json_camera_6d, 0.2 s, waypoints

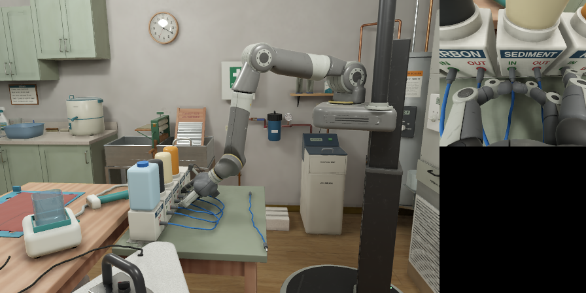R -153 231 1334, -73 62 30, 20 -24 95, 0, tips 0 -12 157, 30 103 173, 0 8 159, -30 96 175. Camera 1276, -2 -98 -21
{"arm": {"position": [-0.153, 0.231, 1.334], "rotation": [-0.658, -0.751, -0.049, 0.198, -0.235, 0.952], "gripper": 0.000, "thumb": [0.000, -0.012, 0.157], "index": [0.030, 0.103, 0.173], "middle": [0.000, 0.008, 0.159], "ring": [-0.030, 0.096, 0.175]}}

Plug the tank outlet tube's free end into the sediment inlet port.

{"arm": {"position": [-0.163, 0.226, 1.334], "rotation": [-0.650, -0.758, -0.047, 0.192, -0.224, 0.955], "gripper": 0.000, "thumb": [0.000, 0.000, 0.150], "index": [0.030, 0.099, 0.175], "middle": [0.000, -0.012, 0.147], "ring": [-0.030, 0.096, 0.176]}}
